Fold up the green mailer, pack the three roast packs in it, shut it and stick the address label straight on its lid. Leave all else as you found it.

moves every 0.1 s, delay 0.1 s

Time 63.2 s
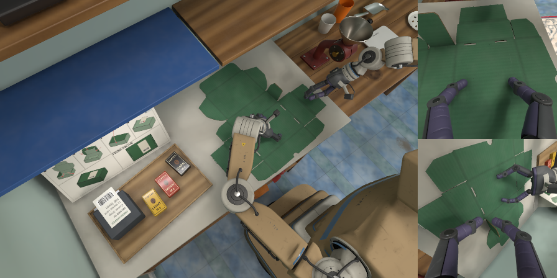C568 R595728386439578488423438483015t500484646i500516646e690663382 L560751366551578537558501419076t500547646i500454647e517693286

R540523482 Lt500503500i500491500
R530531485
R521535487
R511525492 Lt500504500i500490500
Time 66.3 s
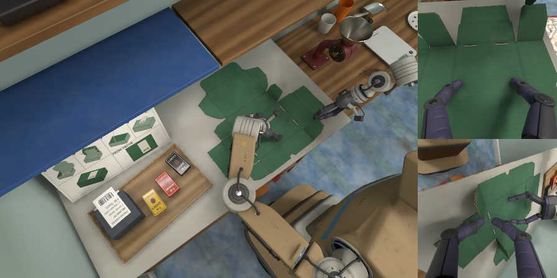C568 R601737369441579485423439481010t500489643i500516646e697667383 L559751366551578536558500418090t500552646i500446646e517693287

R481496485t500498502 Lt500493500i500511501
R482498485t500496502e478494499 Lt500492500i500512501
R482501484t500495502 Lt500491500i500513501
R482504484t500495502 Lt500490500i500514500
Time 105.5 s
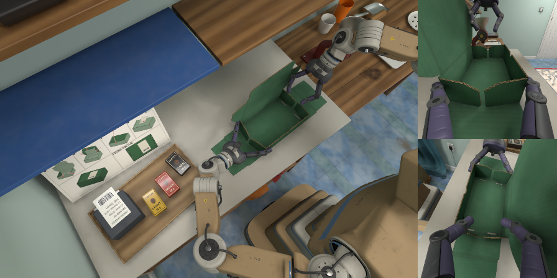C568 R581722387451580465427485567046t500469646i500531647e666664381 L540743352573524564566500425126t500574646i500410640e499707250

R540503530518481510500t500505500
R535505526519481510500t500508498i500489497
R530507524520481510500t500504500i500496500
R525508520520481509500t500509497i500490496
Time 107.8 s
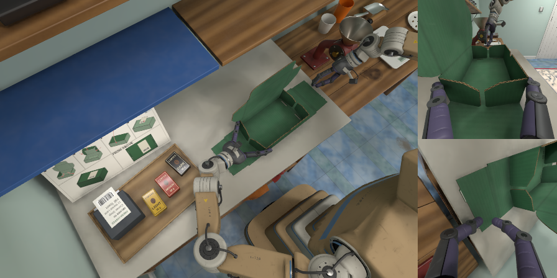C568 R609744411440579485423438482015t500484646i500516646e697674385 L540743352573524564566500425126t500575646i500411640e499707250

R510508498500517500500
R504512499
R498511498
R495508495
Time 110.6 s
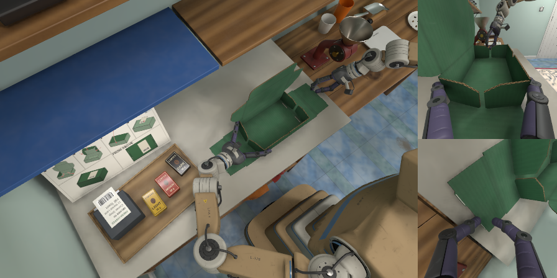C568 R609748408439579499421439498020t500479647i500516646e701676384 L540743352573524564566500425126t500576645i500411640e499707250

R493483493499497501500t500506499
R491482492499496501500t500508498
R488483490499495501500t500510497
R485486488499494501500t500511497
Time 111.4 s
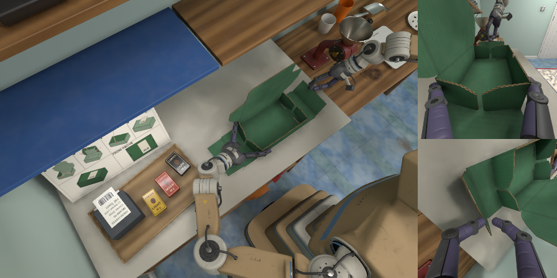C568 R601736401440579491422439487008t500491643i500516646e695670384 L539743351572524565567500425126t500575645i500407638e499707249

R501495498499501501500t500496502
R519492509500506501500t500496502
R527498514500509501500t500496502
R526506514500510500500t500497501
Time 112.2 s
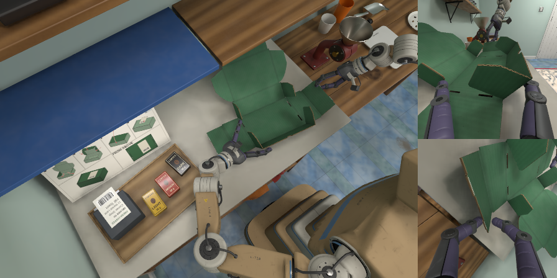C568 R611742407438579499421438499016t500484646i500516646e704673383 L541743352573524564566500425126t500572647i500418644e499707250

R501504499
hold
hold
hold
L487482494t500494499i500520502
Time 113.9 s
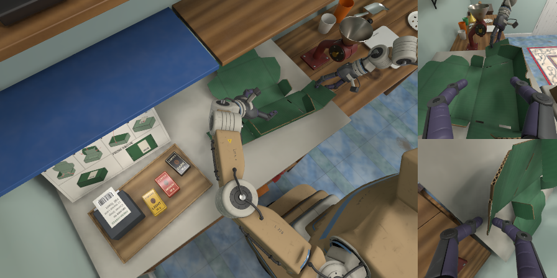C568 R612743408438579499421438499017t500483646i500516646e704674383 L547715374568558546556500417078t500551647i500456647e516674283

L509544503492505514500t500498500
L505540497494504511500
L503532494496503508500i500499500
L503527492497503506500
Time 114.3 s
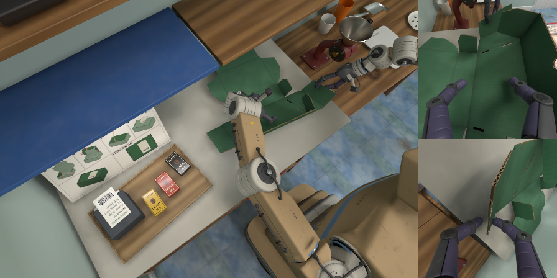C568 R612744408438579499421438499017t500483646i500516646e704674383 L553736377558575532549500413079t500549646i500453647e530677295

L504523492498503504500
L504519490499503502500
R501498499500501500500 L504517489500503501500
R504498499500505500500 L505512487500503500500
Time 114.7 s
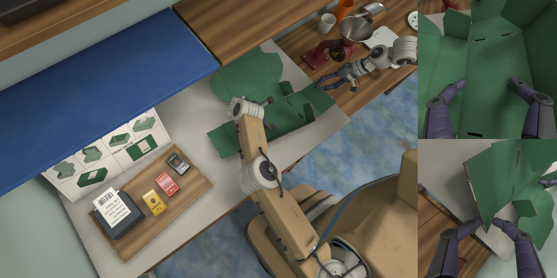C568 R612744408438579499421438499017t500483646i500516646e705674383 L554746374555579528545500411080t500549646i500452647e529681296

R506497498500508500500 L507509485
R508497497500510500500 L507506483
R509497495501510500500e509498497 L507502482e485498487
R511497487501507500500e512497495 L507499482
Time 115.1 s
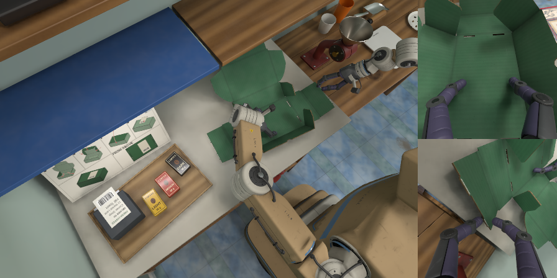C568 R614743408439579505422438507017t500483646i500516646e708675382 L556750369556579527543500410080t500549646i500452647e524682292

R512498478500504500500 L507498482
R513498473 L508499482
R511498473 L507499485
R507498482 L504499495
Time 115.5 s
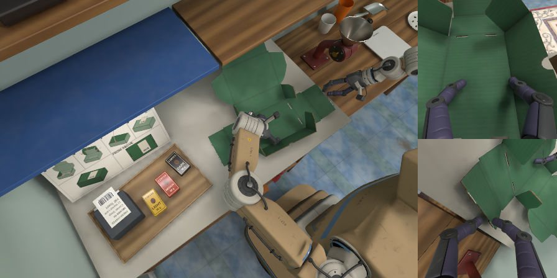C568 R619743400439579510422438513017t500483646i500516646e715675379 L560750362555579527544500410078t500547646i500452647e518681286

R502498493 L502499507t500502500
L501499514t500501500
L501499513
L500499507501500500500
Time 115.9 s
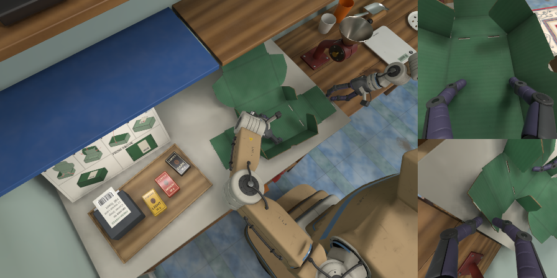C568 R621743396439579510422438513017t500483646i500516646e717675378 L561750364556579526543499410080t500549646i500452647e520681288

hold
hold
R500499499500501500500
R500499499
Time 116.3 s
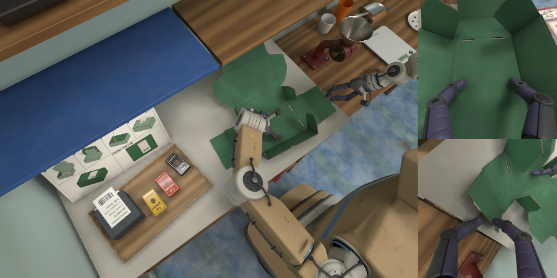C568 R621743396439579510422438513017t500483646i500516646e717675378 L561750366556579527543500410080t500549646i500452647e522681290

hold
hold
hold
L500498497
L499498496
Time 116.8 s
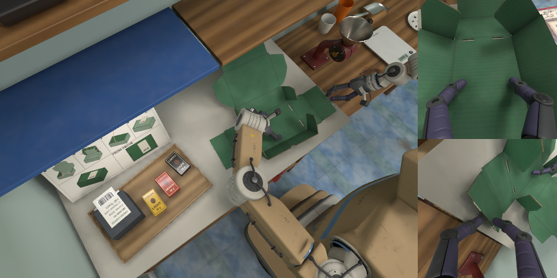C568 R621743396439579510423438514017t500483646i500516646e717675378 L561750366556579527543500410080t500549646i500452647e521681290

hold
hold
hold
R495510504500493500500 L500503501500498500500
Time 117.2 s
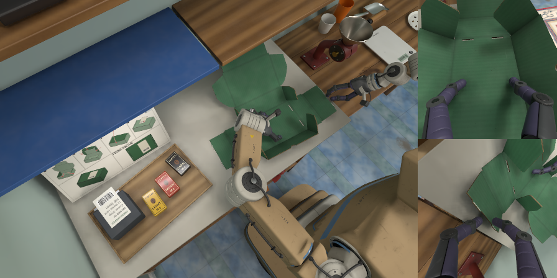C568 R621743396439579510423438513017t500483646i500516646e717675378 L561750366556579527543500410080t500549646i500452647e521681289

R489519507500486500500 L499508503500497500500
R480514499500488500500 L499509502500498500500
R474503489500493500500 L500510499t500499500
R473500485501495500500 Li500496500
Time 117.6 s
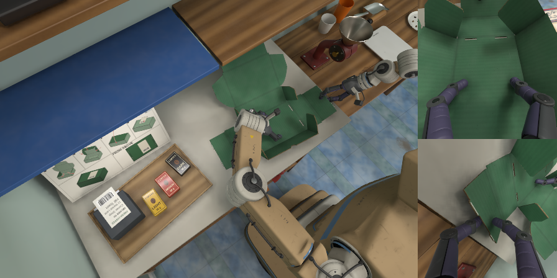C568 R615748396438579501421438502017t500483646i500516646e711677381 L560751367555578529545501411078t500551646i500455646e521682290

R476500487500496500500e476494506 Lt500497501i500495501
R482491490500497500500 L500510498i500494501
R487481493 Lt500496501
R488477493t500502499 Li500493501
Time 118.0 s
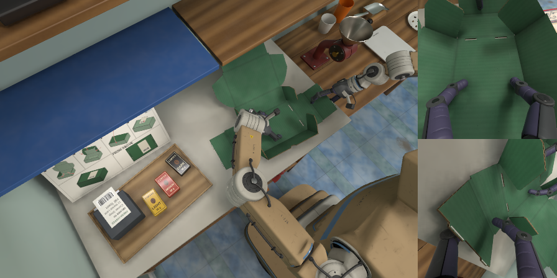C568 R606747391439579498421439497018t500482647i500516646e702674384 L560751367556578529545500411078t500551646i500455646e521683290

R487477492 Li500492501
R484477491t500504499 Lt500495500i500492501
R481479489 Li500491501
R480482488 Li500491501
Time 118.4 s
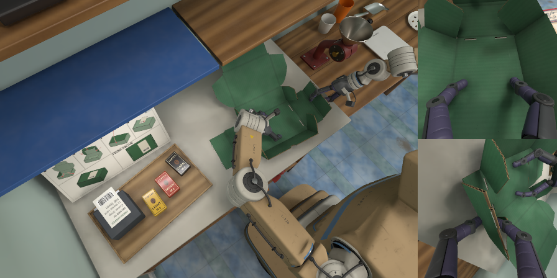C568 R601737389439579498421439497017t500483646i500516646e698670383 L560751367556578529545500411078t500550646i500455646e521683290

R483484490t500502500 Lt500495501i500490501
R498477499
R514469507499501500500 Li500489501
R517468507491507498500e514486493 Lt500494501
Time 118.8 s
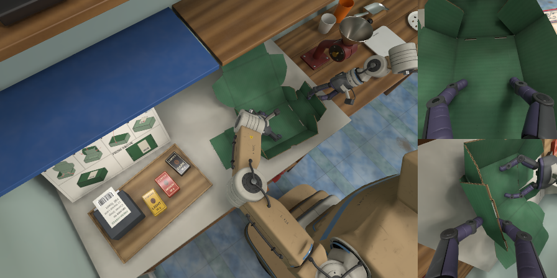C568 R597728387439579498421439497016t500484646i500516646e694665383 L560751367556578529545500411078t500550646i500455646e521683290

R511471504483515496500 Li500488501
R500481499479520494500 Li500488501
R491490494476522493500
R484496491475523493500t500499500 Li500487500
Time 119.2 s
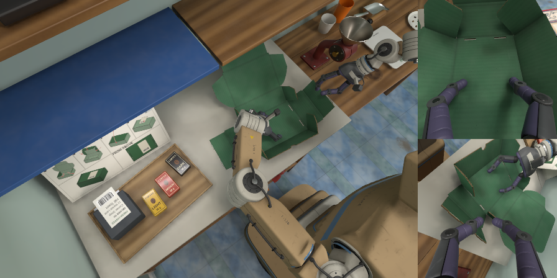C568 R600718387443582490421450536015t500485646i500516646e694660381 L560751367556578529545501411078t500549646i500454647e521683290

R480501489475523493500 Li500487500
R476506487476523494500 Li500486500
R472509485476523494500t500499500 Lt500494500
R470511484476522494500
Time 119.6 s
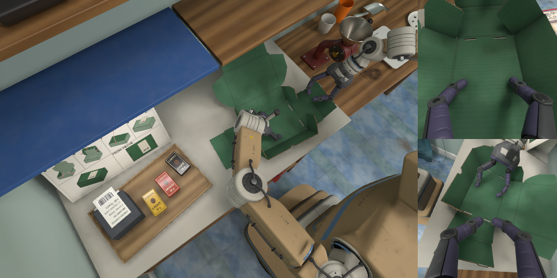C568 R589721382446581478438479575016t500484646i500516646e681663383 L560751367556578529545501411078t500549646i500454647e521683290

R473511486479520495500e475512502 Li500485500
R483507491487513497500e485509501
R493502496494506499500e494506501 Li500484500
Re498504501 Li500484499
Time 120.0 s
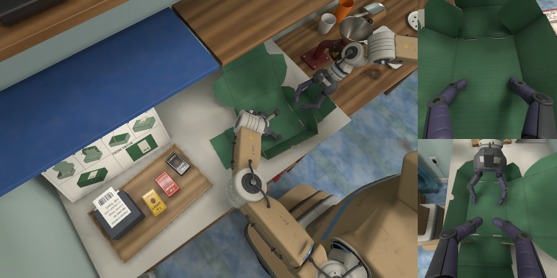C568 R581724377446579471454500589016t500483646i500516646e674667383 L561751367556578529545501411078t500549646i500454647e521683290

Li500484499
R500499500 Li500484499
hold
Li500485499
Lt500495500
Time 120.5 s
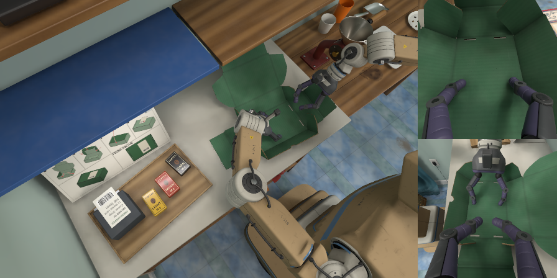C568 R581724378445579472454500589016t500483646i500516646e674668384 L561751367556578529545500411081t500549646i500451646e521683290

hold
R500499500 Li500486499
hold
Li500487499
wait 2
R489512494t500488500i500512500e488514502 L500507500i500488499
R478525489t500477500i500523500 L500503501499498501500
R476533488i500521500 Lt500496500i500495500
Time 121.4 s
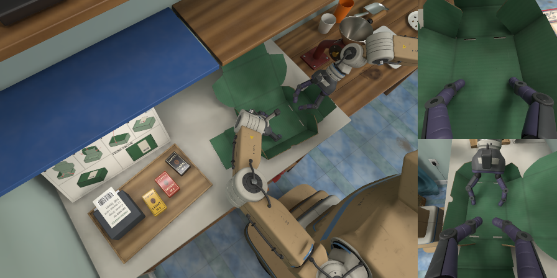C568 R579726377445579471454500589021t500481646i500518647e672670384 L561751367556578528545500411083t500548646i500449646e521683290

R481534490e480526500 L500503500t500493500i500513501
R488537492e485531500 Lt500485499i500529499
R493538494e490527501 L500499498t500475497i500544494
R497529497 L496480495t500474496i500543492
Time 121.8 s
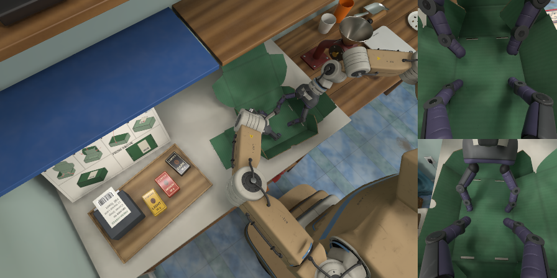C568 R570742373446579471454501589061t500461646i500538647e663681384 L560751368555578529547500411077t500544646i500451646e522682290

R500519498 L489458491t500490498i500519496
R501511498 L482450486502498497500t500520502i500474504
R502509498 L475454481504496493500t500527503i500465506
L467460477505494490500t500521502e471492462
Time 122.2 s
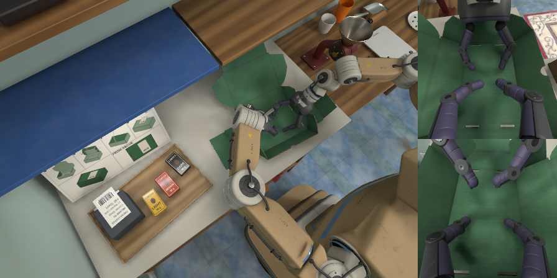C568 R569751372445578471454500589062t500461646i500539646e663687384 L554735364556576532549501413045t500535645i500473645e514674281

L463469474506494489500
Rt500499501i500499501 L459481470507494488500i500495500
L458495467508494488500
L456505465508494488500
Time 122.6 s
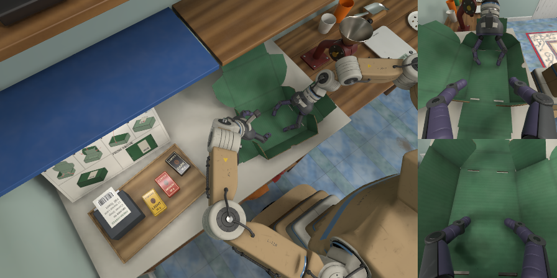C568 R569751372444578471454500589062t500461646i500539646e663687385 L538723353564563545557501418079t500548646i500453647e501678259

L462513468508495488500
L479529479508497488500
L498543493508499489500
R502509499t500499501 L513547505507501491500e502537505
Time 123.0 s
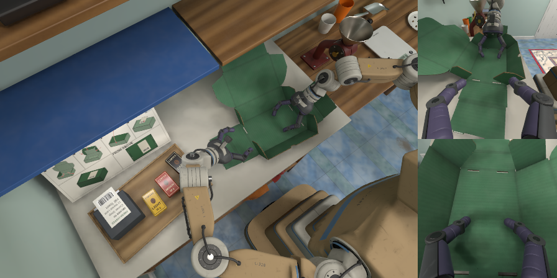C568 R569751372445578471454500589062t500461646i500539646e663687384 L525730342569547555562500422079t500549646i500452647e497688247

L520543509506502493500e505533512
Ri500500501 L516527508504501496500e505522511
L508511504502500498500
L504502501
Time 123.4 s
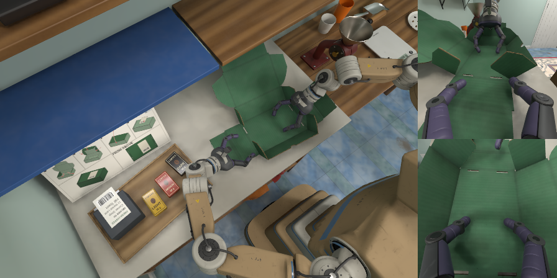C568 R569751373445578471454500589062t500460646i500538646e663687385 L530747345574535557561500421080t500549646i500452647e498701250

hold
Rt500500501i500500502
hold
Ri500501502
Ri500501501
L501499501
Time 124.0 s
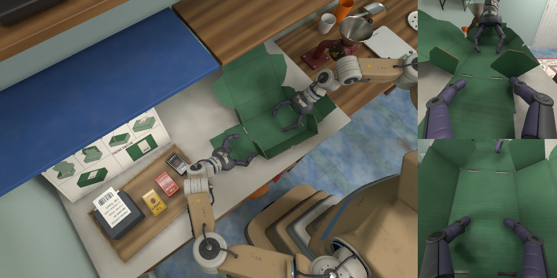C568 R569751373444578471454500589062t500460647i500538647e663687385 L531748345575534557561500421080t500549646i500452647e499702250

hold
hold
Rt500501500i500502501
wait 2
Lt500503500i500497500
Lt500517499i500483499
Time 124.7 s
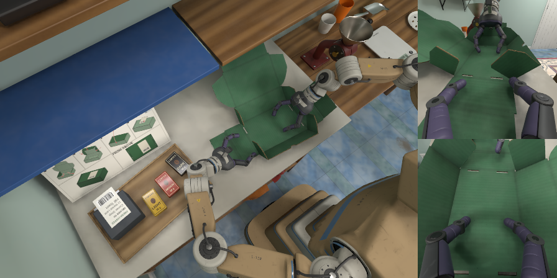C568 R569751373444578472454499589062t500460646i500539647e663687385 L531748345575534557561500421080t500549646i500452647e499702251

Ri500502500 Lt500536493i500463493
Lt500544484i500455485
Lt500534483i500462482
Lt500519487
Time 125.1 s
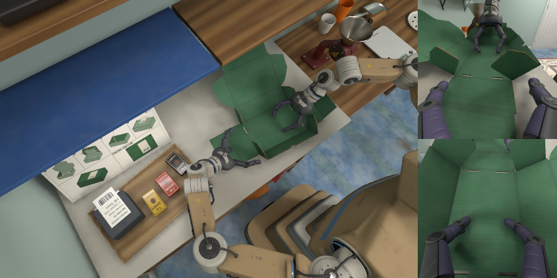C568 R569751373445578471454500589062t500461646i500539646e663687384 L531748345575534557561500421126t500593634i500408636e499702251

Li500490493
hold
Ri500502501 Lt500501498
L506499503
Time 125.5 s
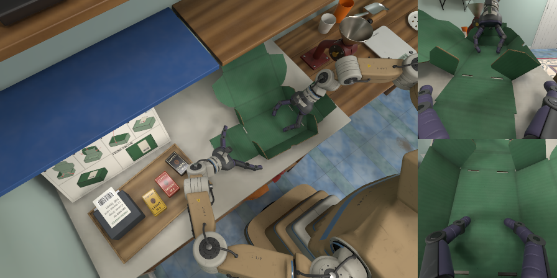C568 R569751373445578471454500589062t500461646i500539646e663687384 L531748345575534557561500421126t500601627i500398629e499702251

L516501508
L521503511499499499500
L520505511497498497500
Ri500502502 L513504509496498497500
